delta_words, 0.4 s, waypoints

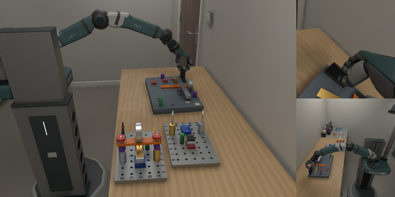R 199 495 1332, -1 100 3, 99 1 11, 21, tips 15 29 124, 21 65 125, 4 65 125. Base. Camera 596, -1 46 89, 100 2 0

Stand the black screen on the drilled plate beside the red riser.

R down 4 close 6t500504500i500496500m500495500 B500500500
